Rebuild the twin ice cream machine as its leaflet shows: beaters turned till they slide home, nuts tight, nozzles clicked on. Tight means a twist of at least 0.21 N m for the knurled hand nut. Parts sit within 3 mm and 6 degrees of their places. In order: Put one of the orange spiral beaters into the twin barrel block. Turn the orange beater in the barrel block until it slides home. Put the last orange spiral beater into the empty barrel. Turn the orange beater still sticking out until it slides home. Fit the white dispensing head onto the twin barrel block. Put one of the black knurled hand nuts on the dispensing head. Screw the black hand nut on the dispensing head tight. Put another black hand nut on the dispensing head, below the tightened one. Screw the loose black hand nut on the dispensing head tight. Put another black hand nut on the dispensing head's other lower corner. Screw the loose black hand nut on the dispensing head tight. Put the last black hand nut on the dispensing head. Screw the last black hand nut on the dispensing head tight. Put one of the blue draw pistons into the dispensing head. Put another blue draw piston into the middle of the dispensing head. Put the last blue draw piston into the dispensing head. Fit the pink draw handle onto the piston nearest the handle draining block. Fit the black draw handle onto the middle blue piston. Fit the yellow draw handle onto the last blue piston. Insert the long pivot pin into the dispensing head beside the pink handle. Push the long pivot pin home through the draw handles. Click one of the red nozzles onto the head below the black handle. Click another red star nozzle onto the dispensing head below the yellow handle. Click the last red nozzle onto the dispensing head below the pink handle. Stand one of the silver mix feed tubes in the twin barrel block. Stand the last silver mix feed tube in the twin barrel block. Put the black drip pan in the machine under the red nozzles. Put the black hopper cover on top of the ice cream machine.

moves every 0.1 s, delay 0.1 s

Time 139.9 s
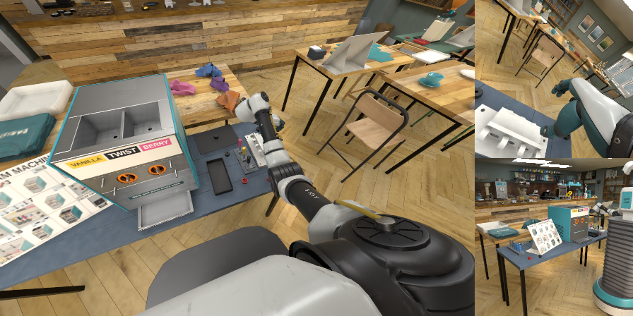C554 R540634400523597507592476530076t515501624i524592626m507592626r490540566l479539559e533603313 E480552

R485468506
R492483502
R497492500
hold
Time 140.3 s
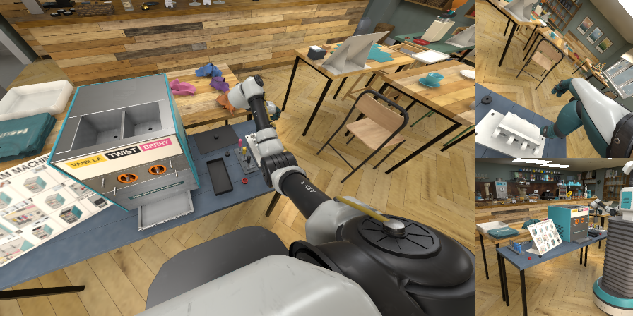C554 R535624402523597507592476530076t515501624i524592626m507592626r490540566l479539559e530599315 E480552

R500498499
hold
R499501499
R499508499e501509501
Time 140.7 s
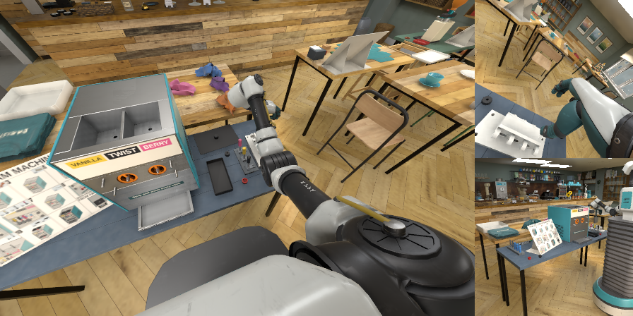C554 R535624402523597507592476530076t515501624i524592626m507592626r490540566l479539559e530599315 E480552

R499517498e501520502
R500525498e501528502
R500527499e501528501
R500523499500500500500e501526502
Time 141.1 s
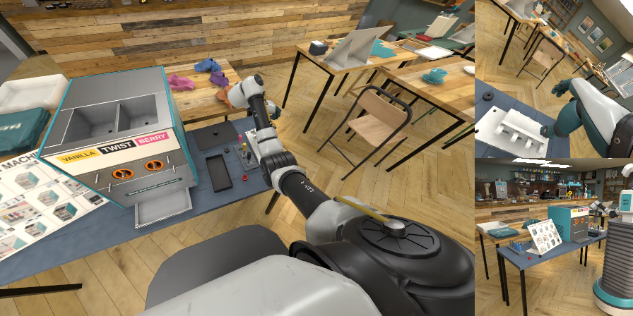C555 R536626400523597507592476530076t515501624i524592626m507592626r490540566l479539559e531600313 E480552

R500519499e501525503
R499517499e501525503
R499517499e501526503
R499512499e501526504
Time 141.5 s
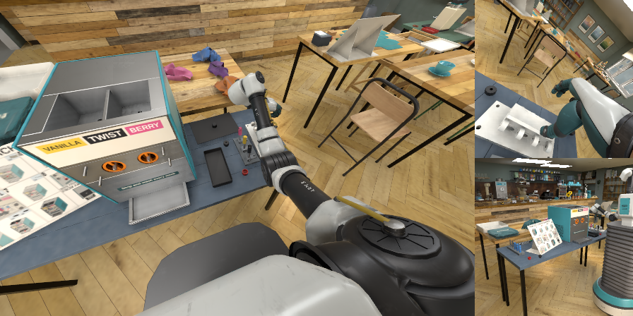C556 R537625397523597507592476530076t515501624i524592626m507592626r490540566l479539559e532601311 E480552

R500503499501500500500
hold
hold
hold
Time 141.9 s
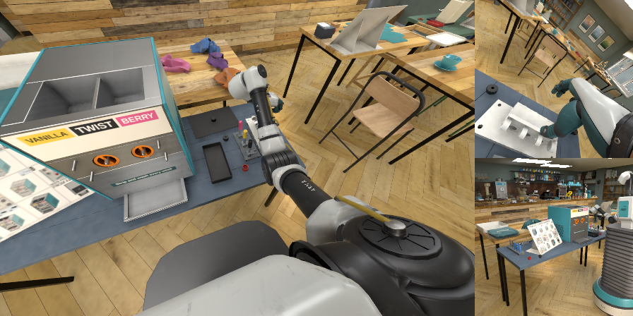C557 R538622396523597508592476529076t515501624i524592626m507592626r490540566l479539559e533602310 E480552

hold
hold
hold
hold
hold
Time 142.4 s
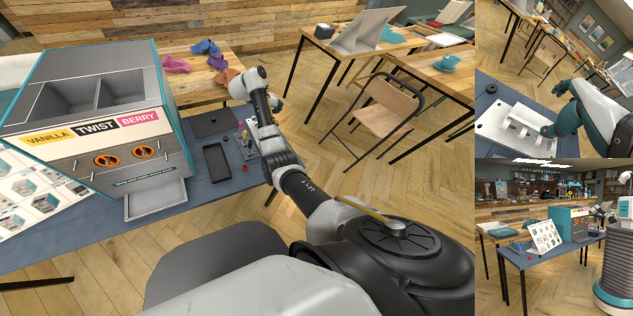C557 R538622396523597508592476529076t515501624i524592626m507592626r490540566l479539559e533602310 E480552

R499505498
R499513498
R499522499
R499525500
R499525499500501500500
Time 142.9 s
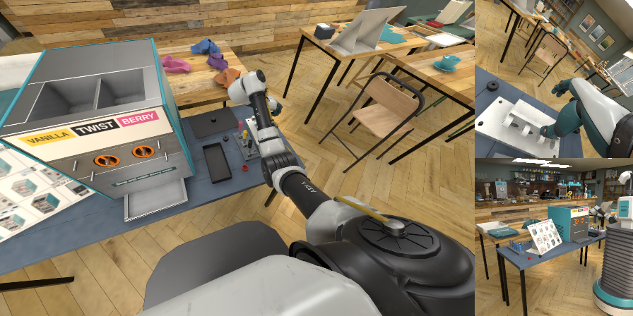C557 R538629396523597508592476529076t515501624i524592626m507592626r490540566l479539559e533603309 E480552

R499520498
R500517498
R500516499
R500516499
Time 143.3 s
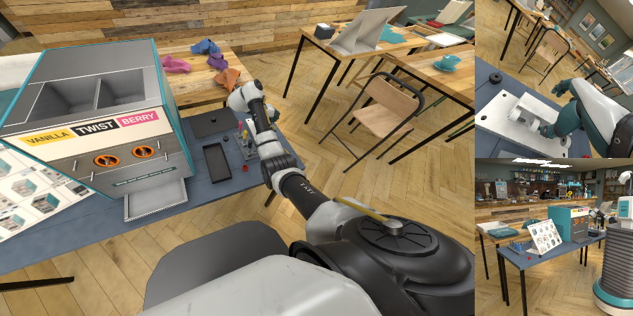C557 R538638396523597507593476529076t515501624i524592626m507592626r490540566l479539559e533604308 E480552

R499515499
R499515498
R499515498
R499512499
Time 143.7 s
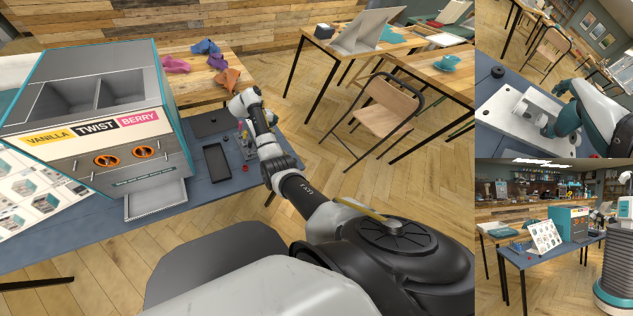C557 R538644396523597507593476529076t515501624i524592626m507592626r490540566l479539559e533604307 E480552

R499508499
R499503499
hold
hold
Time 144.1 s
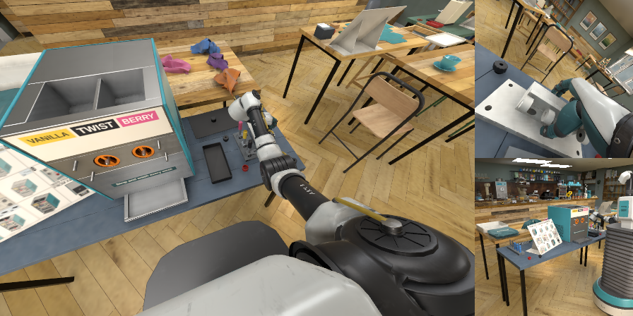C557 R537648396523597507593476529076t515501624i524592626m507592626r490541566l479539559e532604308 E480552

hold
Rt500506500i500496500m500495500
hold
Rt500506500i500496500m500495500
Rt500505500i500496500m500495500
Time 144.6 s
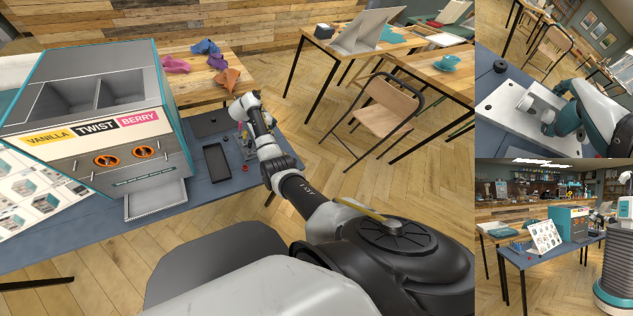C557 R537648396523597507593476529066t515506624i524588626m507588626r490541566l479539559e532604308 E480552

Rt500505500i500496500m500500499
Rt500505500i500496500
Rt500505500i499500500
Ri499498500m500497500
Rt501506500i499496500m500496500r500500499l500500499
Rt501506500i500495500m500495500r500500498l500500498
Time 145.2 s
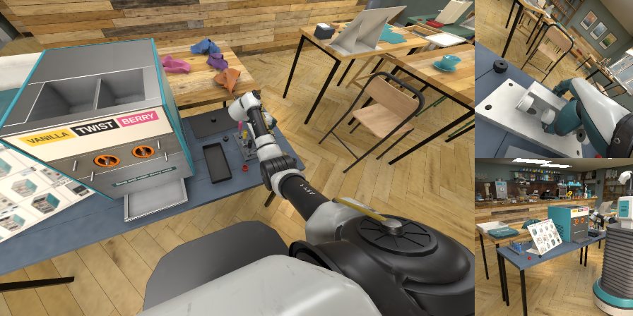C557 R537648396523597507593476529059t515512624i524585626m507586625r490541565l479539558e532604308 E480552

Rt501506500i500495500r500500497
Ri500495500
Rt500506500l500500499
Ri499496500
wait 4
R500498499
R500496499
R500495499
R500495499500500499500t501506500i500496500m500496500
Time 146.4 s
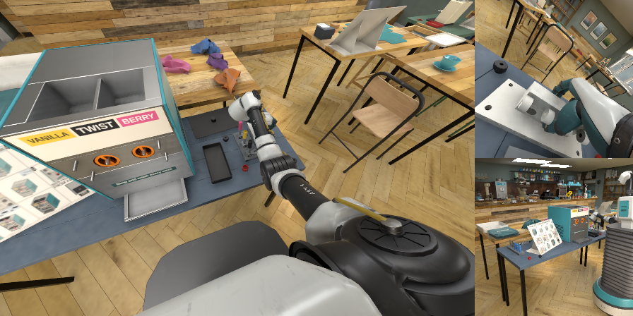C557 R538647396523597507593476529055t515515624i524584626m506585625r490541563l478539557e532604308 E480552

Rt501505500i500495500m500495500
Rt500507499i500495500r500500499
Ri500495500m500496500
Rt500508498i499495499m500495499l501500499
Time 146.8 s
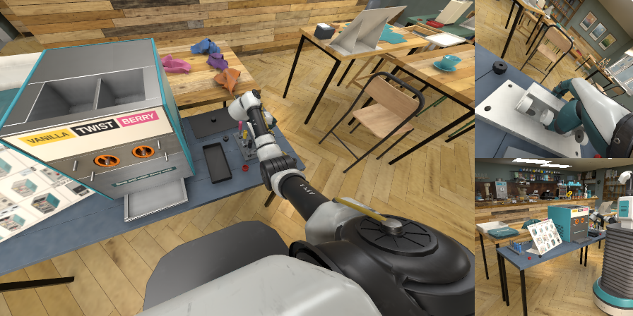C557 R538647396524597507592475529048t515517624i524580626m506582625r490541562l479539557e532604307 E480552

Rt500510498i499495499m500494499
Rt500511498i499495499m500494499r500500499
Rt501512498m500494499l500501499
Rt501513499i499494500m500493499r500501499
hold
R499496498t501515498i499493500m500492499r500500498l500500499
R499495498
R499493499t501517497i499492499m500490498
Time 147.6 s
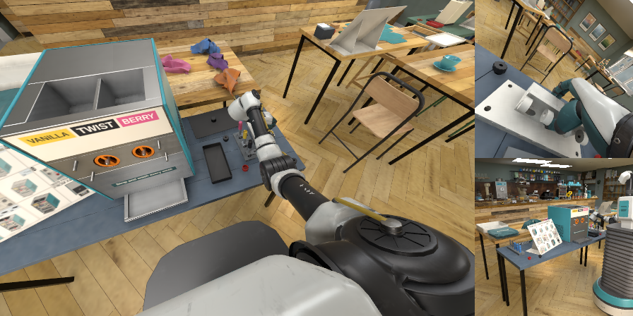C557 R538647395524597507592475529047t515518624i524579626m506581625r490542561l478540555e532605307 E480552

R499490499t500519496i499491499r500500499l500500499
R499487499
R500485499t500521495i499491498m500489497r500500498
R500487499
